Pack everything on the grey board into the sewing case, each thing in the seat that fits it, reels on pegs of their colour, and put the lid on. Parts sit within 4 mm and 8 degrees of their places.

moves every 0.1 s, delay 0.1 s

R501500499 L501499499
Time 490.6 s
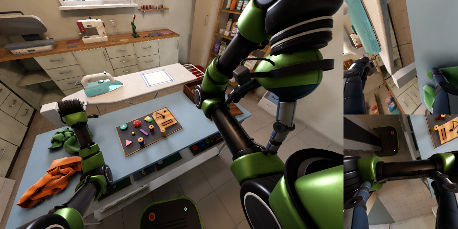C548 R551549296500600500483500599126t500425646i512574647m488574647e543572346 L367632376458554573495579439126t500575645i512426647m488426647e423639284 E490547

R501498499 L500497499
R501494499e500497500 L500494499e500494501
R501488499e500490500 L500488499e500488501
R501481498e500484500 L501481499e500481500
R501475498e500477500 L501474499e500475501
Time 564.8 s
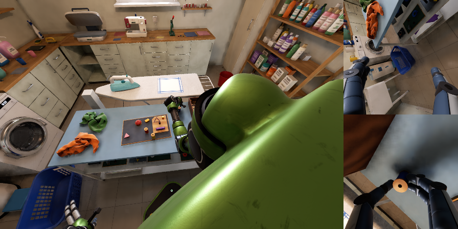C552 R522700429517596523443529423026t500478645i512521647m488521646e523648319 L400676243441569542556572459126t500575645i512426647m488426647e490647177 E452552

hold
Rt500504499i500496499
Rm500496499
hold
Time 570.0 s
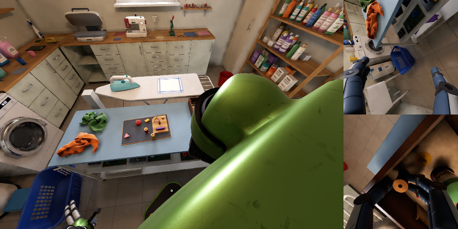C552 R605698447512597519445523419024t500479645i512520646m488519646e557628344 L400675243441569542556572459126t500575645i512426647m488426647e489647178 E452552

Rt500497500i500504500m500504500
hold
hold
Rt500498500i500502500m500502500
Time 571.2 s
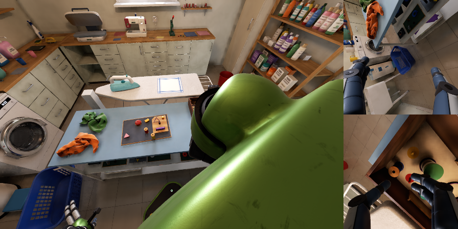C552 R596687443512597519445522419043t500469645i512530646m488529646e551636337 L399675243441569542556572459126t500575645i512426647m488426647e489647177 E452552

R430484467497501502500
R429491466497501502500
R429494466
R429497466498501502500
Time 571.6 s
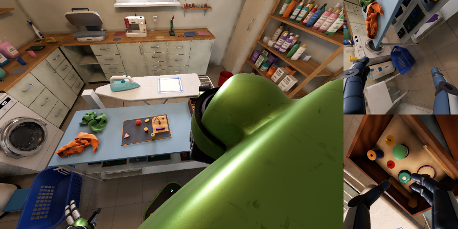C552 R574680433510598517444520419043t500469645i512530646m488529646e540645325 L400675243441569542556572459126t500575645i512426647m488426647e489647177 E452552

R429498466498501502500
R428499466497501502500
R428499467
R428499467497501502500
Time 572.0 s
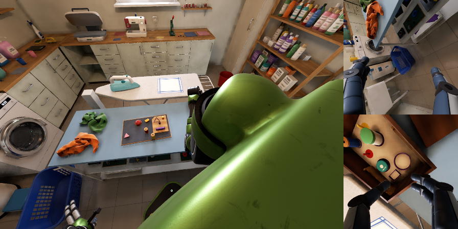C552 R552680423509599515443517419044t500469645i512530646m488529646e533649316 L400675243441569542556572459126t500575645i512426647m488426647e489647178 E452552

R429499466
R429500466497501502500
R430499466
R429499466497501502500
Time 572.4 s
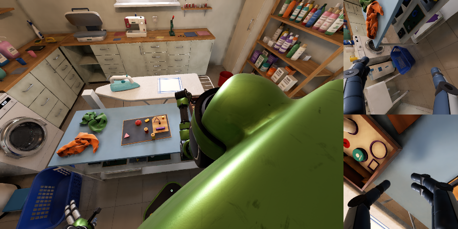C552 R533680415508599513442515420044t500469645i512530646m488529646e529651311 L400676243441569542556572459126t500575645i512426647m488426647e489647177 E452552

R429499467
R429500466497501502500
R430499467
R430499467497501502500
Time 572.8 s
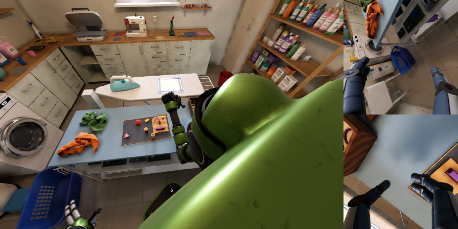C552 R512680405507599510441512420044t500469645i512530646m488529646e524652307 L400676243441569542556572459126t500575645i512426647m488426647e490647178 E452552

R429499467
R429499467498501502500
R429499466498501502500
R430499466497501502500
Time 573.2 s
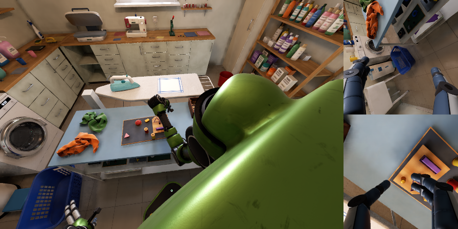C552 R488680394505600508440510420044t500469645i512530646m488529646e517651306 L400676243441569542556572459126t500575645i512426647m488426647e490647178 E452552

R430499466
R430499467497500502500
R429500466
R429499467498501502500
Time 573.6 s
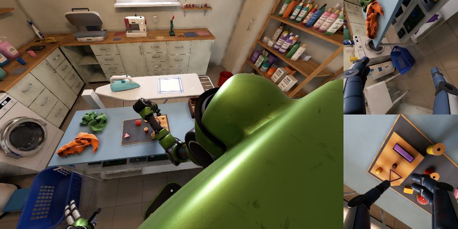C552 R469680385504600506440507420044t500469645i512530646m488529646e511650306 L400676243441569542556572459126t500575645i512426647m488426647e490647178 E452552

R429500466498501502500
R430501467497501502500
R430503467
R430507467497501502500
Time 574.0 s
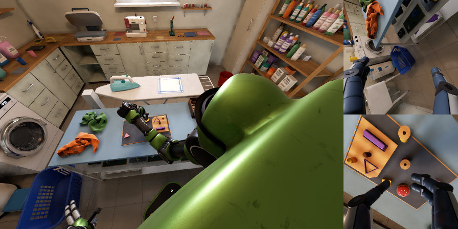C552 R447680376503600504439505421044t500469645i512530646m488529646e501646308 L400676243441569542556572459126t500575645i512426647m488426647e490647178 E452552

R432512467498501502500
R436519469498501502500
R443526472
R456532479499500502500
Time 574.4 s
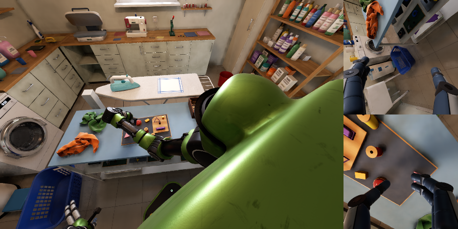C552 R426684366502600501438502421044t500469645i512530646m488529646e489640308 L400676243441569542556572459126t500575645i512426647m488426647e490647178 E452552

R470535485499500502500
R483531491
R492525495
R498517498
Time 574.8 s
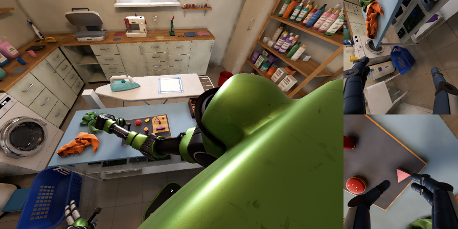C552 R415694361501600500438501421044t500469645i512530646m488529646e481636308 L400676243441569542556572459126t500575645i512426647m488426647e490647178 E452552

R500510499
R501505499
R501502500
hold
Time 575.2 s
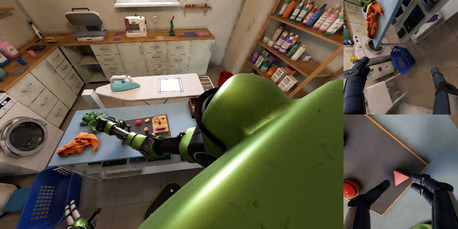C552 R414698360500600500438500421044t500469645i512530646m488529646e480635308 L400676243441569542556572459126t500575645i512426647m488426647e490647178 E452552

hold
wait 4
R502500500
hold
hold
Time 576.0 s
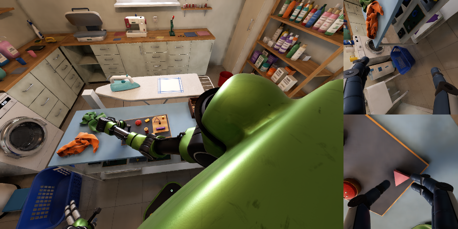C552 R414699360500600500438500421044t500469645i512530646m488529646e480635308 L400676243441569542556572459126t500575645i512426647m488426647e490647178 E452552

R502506501
R502512502t500504500i500497500m500497500
R502517502t500512500i500489500m500489500
R501517501
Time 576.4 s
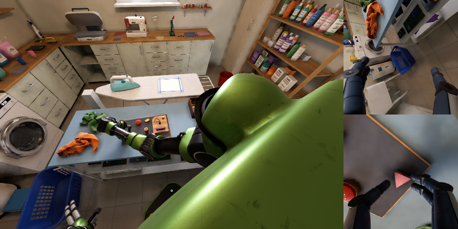C552 R414701361500600500438500421041t500471645i512529646m488528646e480635309 L400676243441569542556572459126t500575645i512426647m488426647e490647178 E452552

R501512500t500511500i500489500m500489500
Rt500502499i500499500m500499500
Rt500504498i500498499m500498499
Rt500505498m500498499
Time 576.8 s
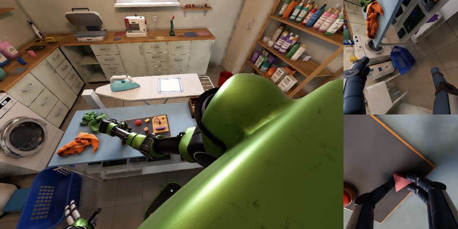C552 R414704361500600500438500421023t500480645i512520646m488520646e480635309 L400676243441569542556572459126t500575645i512426647m488426647e490647178 E452552

Ri500496499m500496499
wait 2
R505489503500501500500
R512478507
R527470517500503500500
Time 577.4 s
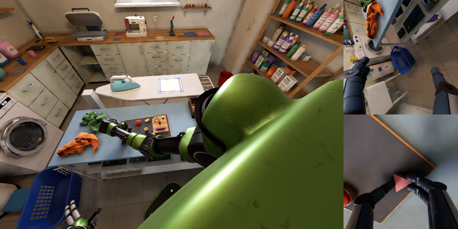C552 R414704361500600500438500421022t500481645i512520646m488519646e480635309 L400676243441569542556572459126t500575645i512426647m488426647e490647178 E452552

R543469527500504500500
R556474535500505500500
R564481540500506500500
R567488542500506500500
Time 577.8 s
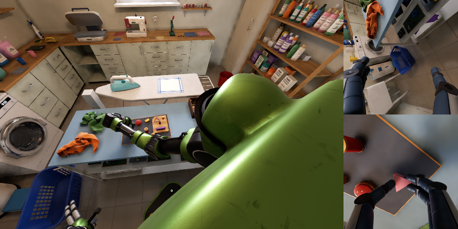C552 R424696368500600500435500424022t500481645i512520646m488519646e488639310 L400676243441569542556572459126t500575645i512426647m488426647e490647178 E452552

R568494543500507499500
R568497543500507499500
R568499543500507499500
R567501541500506500500
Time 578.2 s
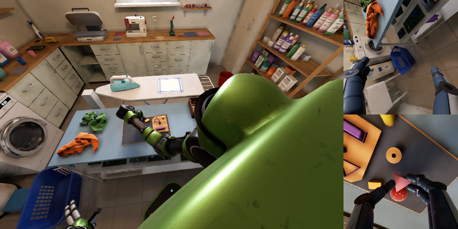C552 R447693382500600500430500429022t500481645i512520646m488519646e500644313 L400676243441569542556572459126t500575645i512426647m488426647e490647178 E452552

R564502539501506500500
R557504535501505500500
R548507529501505499500
R533510520
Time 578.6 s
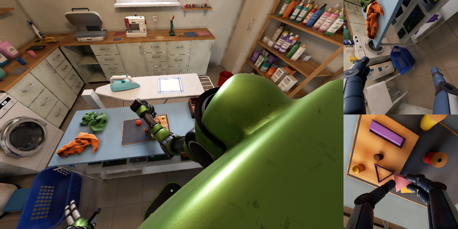C552 R463694393499600500426499433022t500481645i512520646m488519646e506646315 L400676243441569542556572459126t500575645i512426647m488426647e490647177 E452552

R520512511
R509511505
R504508502
hold
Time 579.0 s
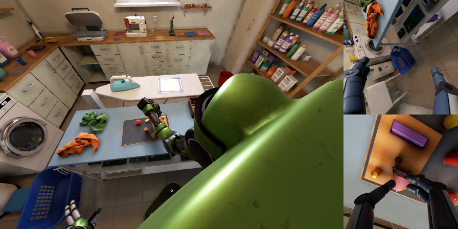C552 R472697398500600500424500435022t500481645i512520646m488519646e508646316 L400676243441569542556572459126t500575645i512426647m488426647e490647177 E452552

hold
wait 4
R500499498
hold
hold
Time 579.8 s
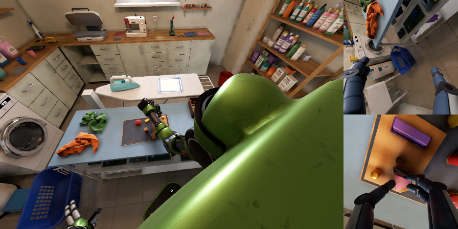C552 R472698398500600500424500435022t500481645i512520646m488519646e508646316 L400676243441569542556572459126t500575645i512426647m488426647e490647177 E452552

hold
R500502499500501501500
R499504498
R500506498500502501500
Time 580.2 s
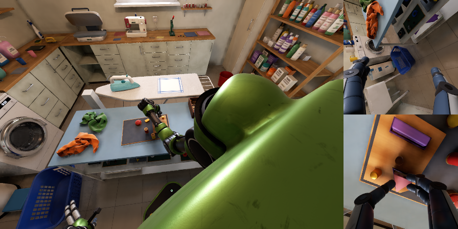C552 R472698398500600500424500435022t500481645i512520646m488519646e508646316 L400676243441569542556572459126t500575645i512426647m488426647e490647177 E452552

R500507499t500503499i500497499m500497499
R500506499t500501500i500499500m500499500
Rt500499500i500501500m500501500
Rt500498500i500502500m500502500
